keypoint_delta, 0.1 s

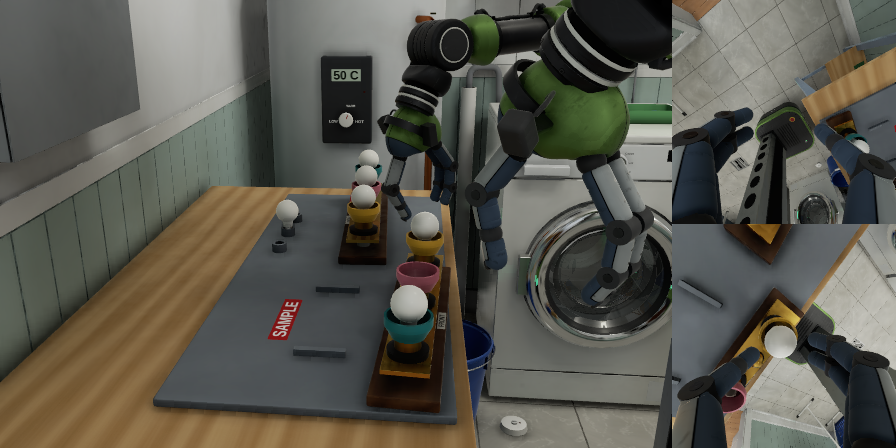R 130 311 993, 17 98 12, 81 -21 55, 53, tips 0 -36 145, 12 34 147, -12 34 147. L 156 199 470, 0 100 0, -73 0 69, 67, tips 0 43 145, 12 -42 147, -12 -41 147. Base. Camera 470, 0 33 94, 100 1 0

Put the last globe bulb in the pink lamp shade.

R477476531490500496504502493t500499500i500502500m500502500 L500500500497500503503500497t500500500i500500500m500500500 B500500500
